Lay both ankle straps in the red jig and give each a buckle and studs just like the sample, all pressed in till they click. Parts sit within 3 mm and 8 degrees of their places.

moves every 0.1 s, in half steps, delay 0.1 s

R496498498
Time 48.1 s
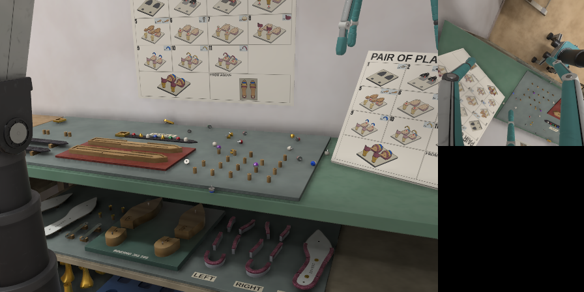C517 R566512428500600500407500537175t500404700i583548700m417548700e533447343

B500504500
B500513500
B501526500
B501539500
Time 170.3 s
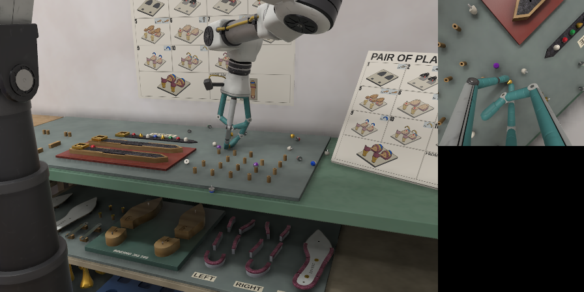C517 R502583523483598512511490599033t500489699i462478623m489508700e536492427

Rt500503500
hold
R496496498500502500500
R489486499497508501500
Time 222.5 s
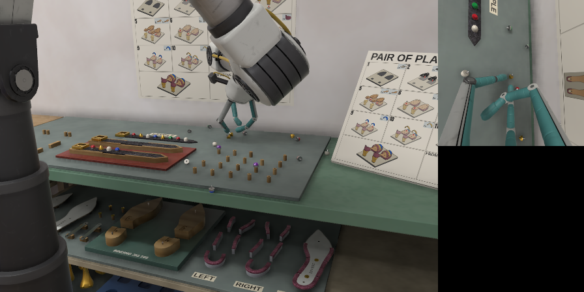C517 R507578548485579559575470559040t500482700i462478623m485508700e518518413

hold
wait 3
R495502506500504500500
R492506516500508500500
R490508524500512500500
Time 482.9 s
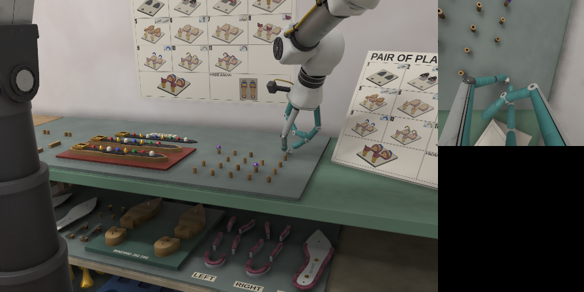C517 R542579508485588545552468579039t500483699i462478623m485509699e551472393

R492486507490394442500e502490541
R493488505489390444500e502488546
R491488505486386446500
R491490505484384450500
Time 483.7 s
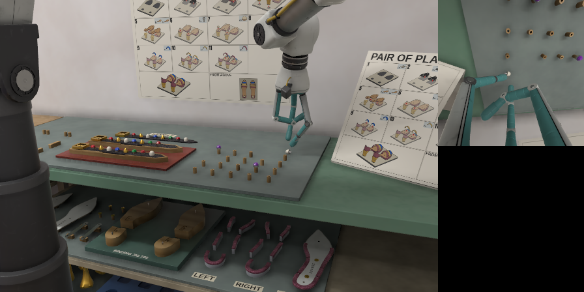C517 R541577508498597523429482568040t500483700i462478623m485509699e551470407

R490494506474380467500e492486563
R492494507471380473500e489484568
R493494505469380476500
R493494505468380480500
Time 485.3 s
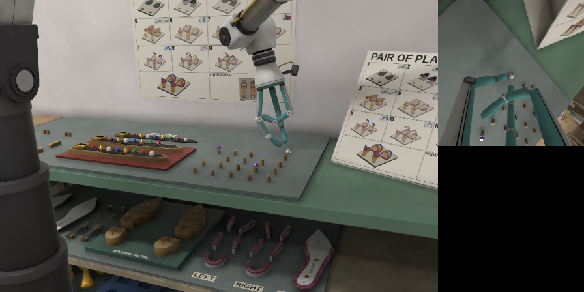C517 R540578509523596482487485402040t500483700i462478623m485509700e540465442

R498498499500500500500
hold
hold
hold
R496496498
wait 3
R494506499484498479500
R493514501467498457500
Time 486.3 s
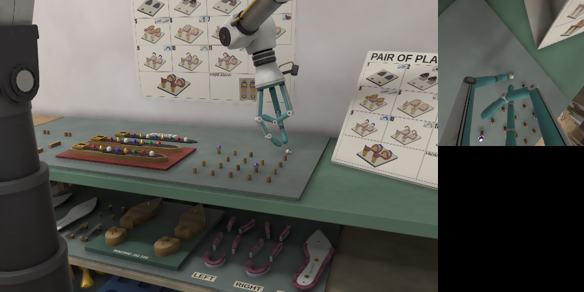C517 R540578509523596482487485402040t500483700i462478623m485509700e540465442

R487522505455496438500
R488520506453498433500
R493518501465498449500
R501514494
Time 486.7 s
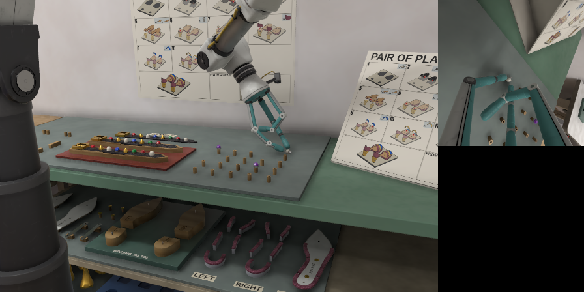C517 R541581508550578462481468407040t500483700i462478623m485509699e526472458

R508512493e472518517
R509512491
R505508494501498498500
hold
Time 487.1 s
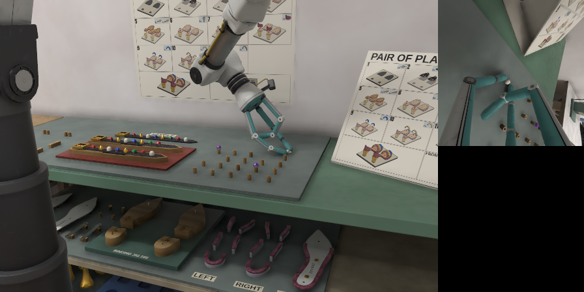C517 R543582507557571458478464409040t500483700i462478623m485509700e518477464

hold
Rt500499500
Rt500498500
R496498498t500497501
Rt500502501m502499501
Rt500502501
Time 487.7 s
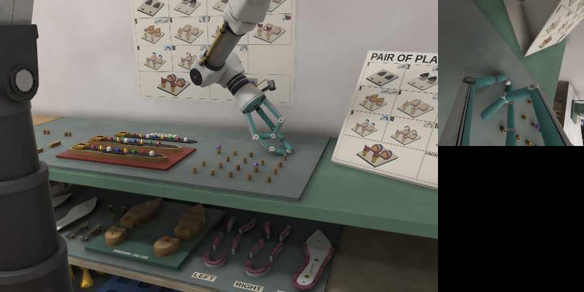C517 R543583507558571459479465409040t500483699i462478623m485509700e518477464

hold
Rt500502500m504498499
Rt500502500m504498499
Rt500502500
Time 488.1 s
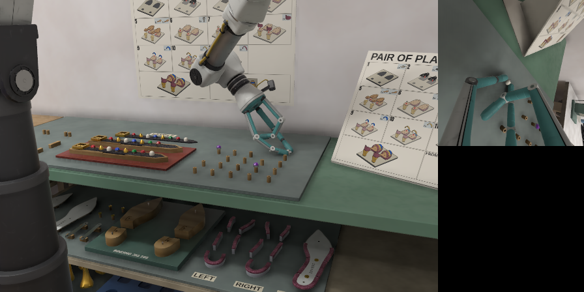C517 R543583507557571459479465409035t500485700i462478623m488507700e518477464

Rt500503501
Rt500503500m502498500
Rt500504499m503496499
Rt500504498
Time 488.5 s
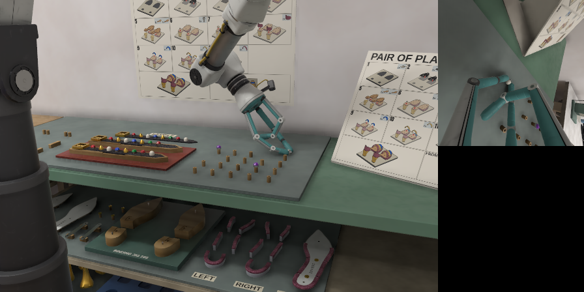C517 R543583507557571459479465409033t500487701i462478623m490507700e518477464

Rm503495498
Rt500504498
Rt500505498
hold
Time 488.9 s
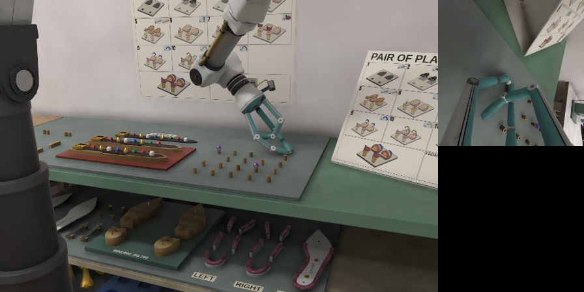C517 R543583507557571459479465409032t500488699i462478623m490507700e518477464

R498496499t500504499
R498488499t500503500
R496480498
R491468500502500501500
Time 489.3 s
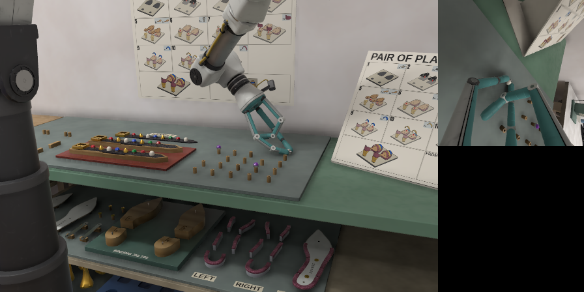C517 R543582507557571459479465409032t500489700i462478623m490507700e518477464

R479458498505500507500
R452448499520502523500
R422444500537502542500
R398448499550504558500
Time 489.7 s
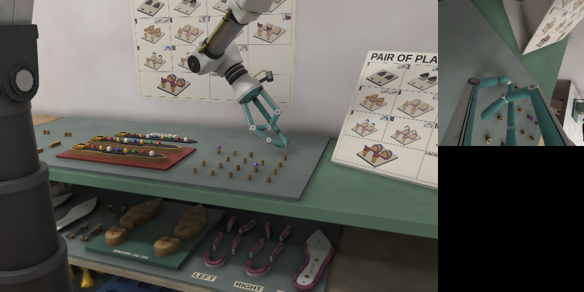C517 R538577507553577463481468407032t500489700i462478623m489507700e523472462

R383456499557504566500e603456374
R374468499559504571500e590472370
R370478502561504572500
R369486501560504574500
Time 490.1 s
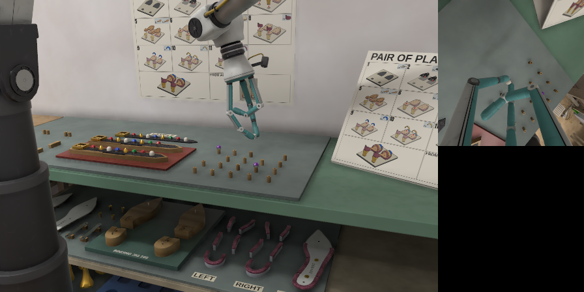C517 R519572509521597489487492401032t500489700i462478623m489507700e539464444

R369494501558504573500
R369500501558502573500
R368506502558502573500
R366514502558502573500
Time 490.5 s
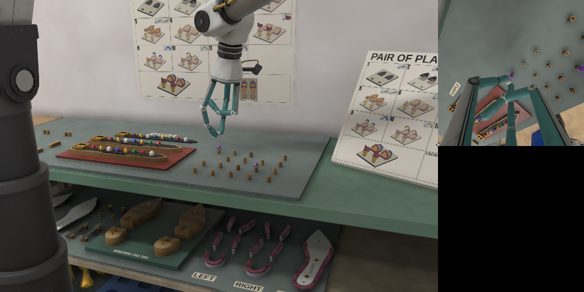C517 R495572511482596520483517403032t500489700i462478623m489507700e548467424

R369522501556502572500
R377530501551502565500
R390536502543502554500
R418538500529502536500
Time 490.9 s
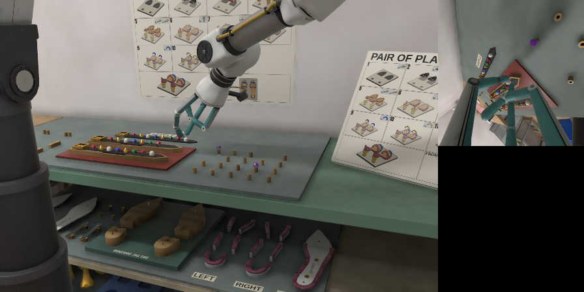C517 R473573513450574545472536411032t500489700i462478623m489507700e549476410

R445534500
R469522500
R483512498
hold
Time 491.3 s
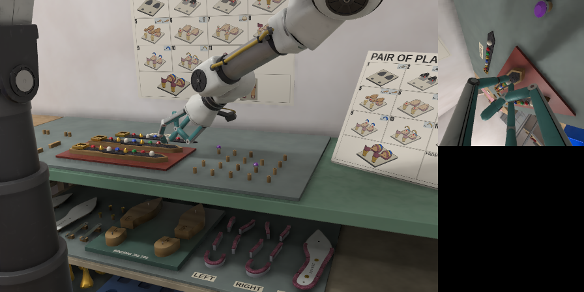C517 R464578514442562552467540415032t500489700i462478623m489507700e545485408

hold
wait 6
R496500498
hold
R496502498
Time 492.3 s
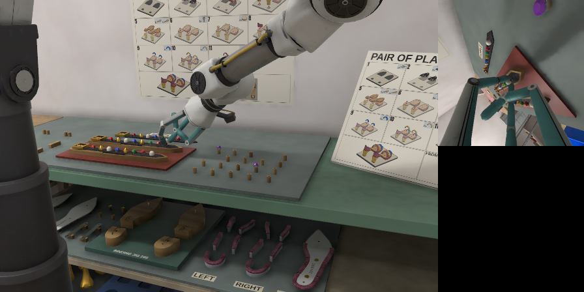C517 R464578514442562552467540415032t500489700i462478623m489507700e545486408

R496504498
R496504498
R496506498
hold
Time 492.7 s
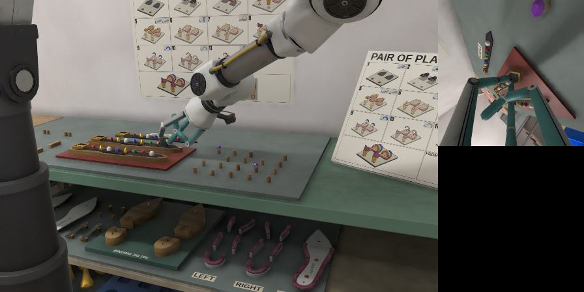C517 R464579514442562552467540415032t500489700i462478623m489507700e544487408

hold
hold
hold
hold
hold
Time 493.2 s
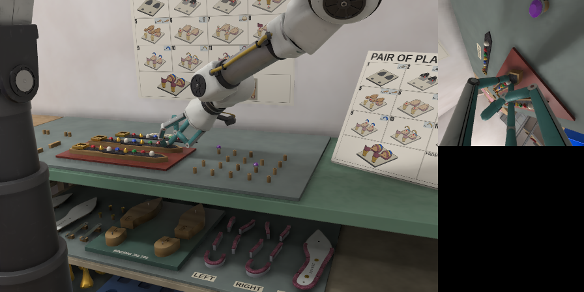C517 R464580514442562552467540415032t500488700i462478623m489507700e544487408

hold
Rt500498499m498501499
hold
hold
Rt500497500m497502500
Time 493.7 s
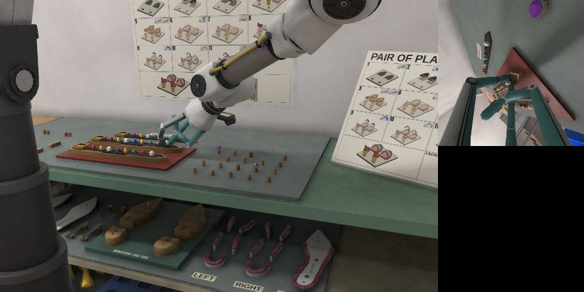C517 R464580514442562552467540415035t500487699i462478623m488508699e544487408

Rt500496501m497501501
hold
Rt500498500
hold
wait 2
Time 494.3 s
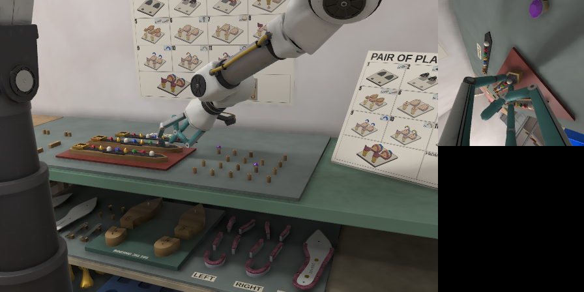C517 R464580514442562552467540415040t500482700i462478623m485509700e544487408

R496484500t500498500i510505534m498501500
R496472500499500497500t500492500i550529575m493504500
R493458501495500493500t500487500i560534568m489507500
R490454502485500484500t500488500i552530537m490506500
R483452507466502466500i526515508e503472553
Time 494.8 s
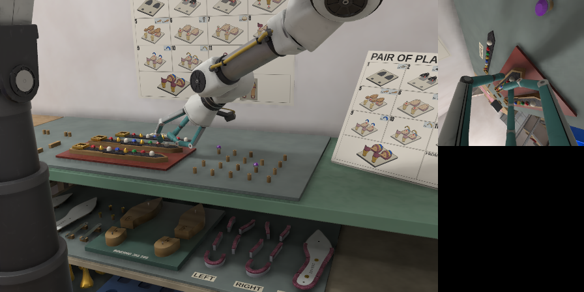C517 R464577514442563552467540414023t500474700i502501692m478512700e545486407

R480452515448502446500e492462614
R474460521433502427500
R474474525425502417500
R475486519429502421500
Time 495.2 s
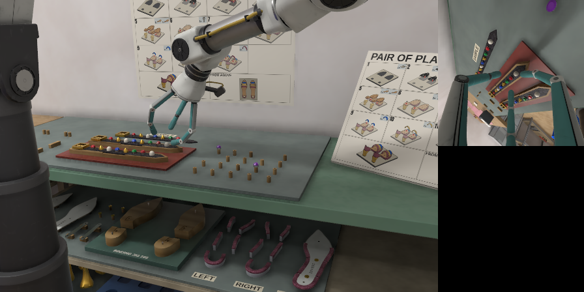C517 R462572515460585535474526407051t500467700i528516699m473516700e544482421

R480496515441502434500
R488500507461500457500
R493500501478500476500
R498498499
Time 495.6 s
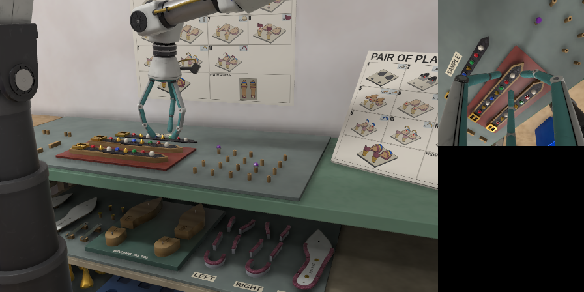C517 R461572516496600503479502402052t500467700i528516699m473516700e529477452

hold
hold
hold
Rt500516501i485492501m515491500
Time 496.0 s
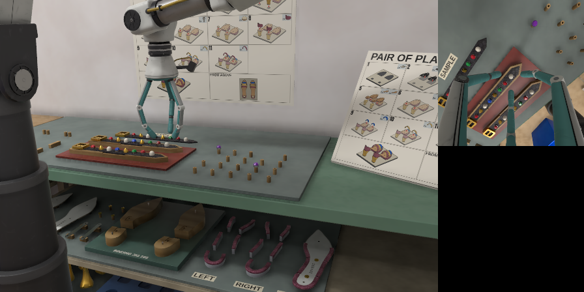C517 R462572515500600499479499402052t500467700i528516699m473516700e527477455

Rt500515501i485491500m516491499
Rt500516500i484491499m517490499
Rt500516498i486492498m513492498
hold
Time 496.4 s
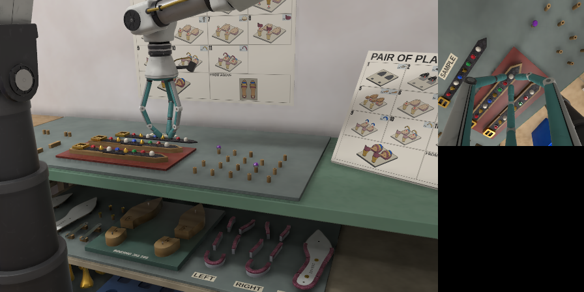C517 R462572516500600499479499402018t500483700i513508700m488507699e526477455

hold
Ri497498499
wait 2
R498508499
R498520499502500501500
R499532497
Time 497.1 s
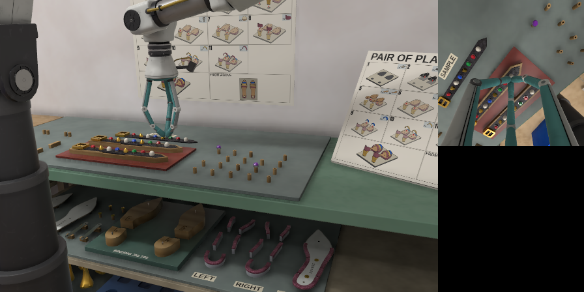C517 R462572516500600500479500402000t500494699i505503699m494503699e526477455

R497536496
R499540497
R498540499
R496536498t500503499i495497498m505497498
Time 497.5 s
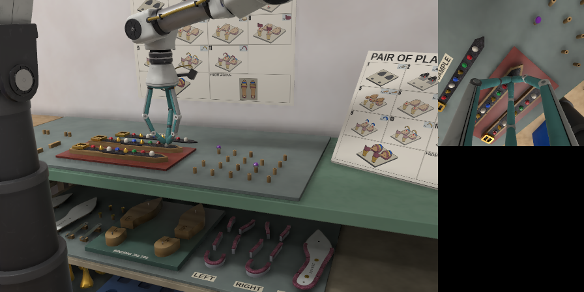C517 R462577516500600500479500402000t500494699i506504699m494504699e526479455

Rt500504499i492494497m507495498
Rt500505500i488491497m510492498
Rt500506500i485488496m512489497
Ri486488497m513487497
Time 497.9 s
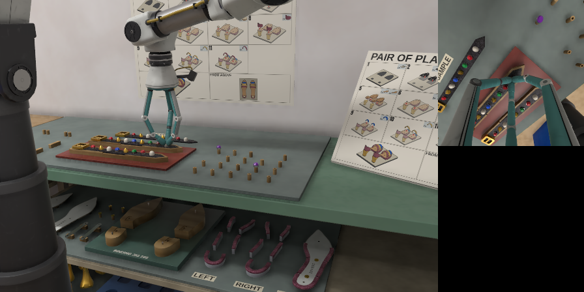C517 R462578516500600501479501402001t500495698i507505698m495505698e525480455

Rt500507500i486487497m514486496
R500512496
R499476497
R488464503
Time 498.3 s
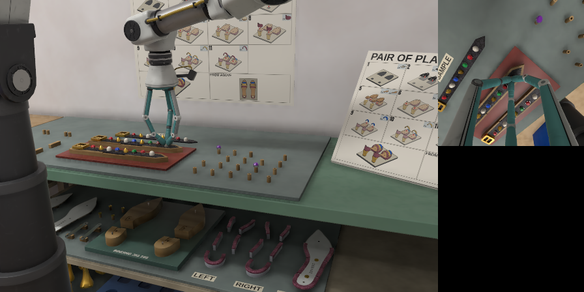C517 R461577516500600501479501402000t500494701i507503700m495503700e525480455

R464470514
R452486517t500502497i497502497m502503497
R459500511i498502497
R479512506m502502497
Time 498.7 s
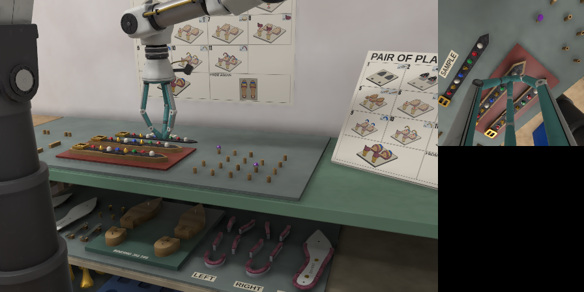C517 R458574517500600500479500402000t500493702i505500701m495500700e524479457

R493522501
R499534497
R499540497
R497538496t500502499i496498499
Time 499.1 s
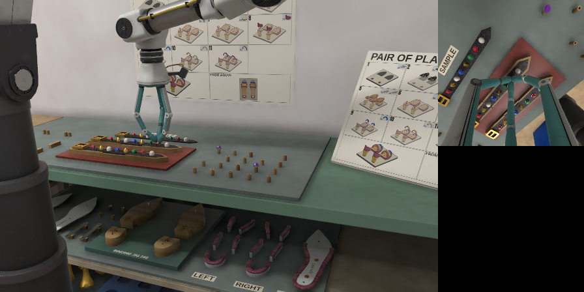C517 R456577518500600500479500402000t500494699i506503699m495503698e521481459

R497536496t500503499i492495498m506496499
Rt500505499i488493497m508493499
Rt500506500i484490496m510491499
Rt500507500i483489495m512489499
